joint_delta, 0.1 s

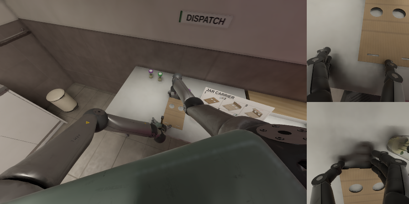R joints 42 8 5 33 14 -75 96, 648 -386 25, -2 -10 -100, -48 -87 9, 67, tips 0 -43 145, 23 41 146, 0 41 146, -23 43 146. L joints 59 -8 -128 81 -19 -60 -146, 418 -170 22, 60 -29 -75, -50 -86 -7, 126, tips 0 79 144, 23 -74 147, 0 -74 147, -23 -77 145. Torso joints 899. Base. Head -16 56. Camera 122 -21 814, 54 -15 -83, -27 -96 0

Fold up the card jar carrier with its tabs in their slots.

R542502431425504491512499t500500500i500500500m500500500r500498500 L476482503457462480485493t500475507r500509503 T499 B500500500
